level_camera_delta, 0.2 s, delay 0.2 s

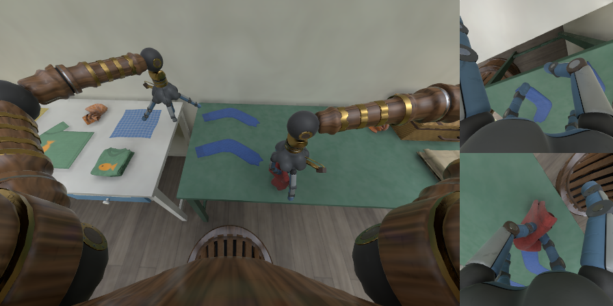R 233 595 302, 11 99 0, -99 11 -4, 10, tips 0 -12 179, 116 0 177, 1 17 179, -116 0 177. L -308 582 641, 0 100 0, -34 0 94, 51, tips 0 35 179, 146 0 157, 0 -35 179, -146 0 158. Base. Head 0 56. Camera 1546, 0 83 55, 100 0 0

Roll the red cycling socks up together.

R555511495500502500490t500509495i500500499m499486492r500500500 L500500500500500500501t500501500i500500500m500500499r500500500 B500500500
